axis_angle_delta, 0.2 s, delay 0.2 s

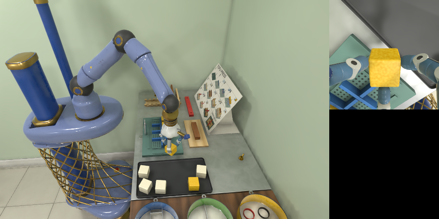R 486 -237 106, 1 -1 -100, -96 -27 -1, 46, tips 0 -31 146, 28 16 146, -26 15 146. Base. Camera 420 -879 817, 5 80 -60, 100 -8 -2

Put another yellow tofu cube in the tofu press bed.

position: -0.6 10.1 1.8; rotation: 0.00 0.02 1.00 29.8; gripper: 3.2; thumb: 0.0 0.3 0.0; index: -0.5 -0.3 -0.1; middle: 0.5 -0.3 -0.1
base: 0.0 0.0 0.0
